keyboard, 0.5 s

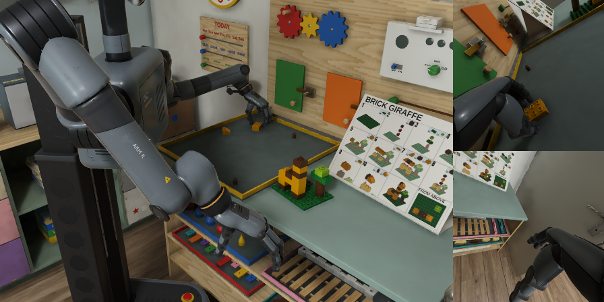R 36 593 672, 0 100 0, 99 0 -12, 96, tips 17 -13 122, 29 106 123, 6 107 125, -18 107 121. L 126 731 1653, 1 100 -2, -94 1 35, 41, tips 17 -18 123, 26 -75 125, 6 -75 124, -13 -40 67. Base. Camera 1464, -1 47 89, 100 1 0

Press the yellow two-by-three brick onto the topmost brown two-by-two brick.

L> f7 x15 thumb 0 -4 0 index -1 8 0 middle 0 8 0
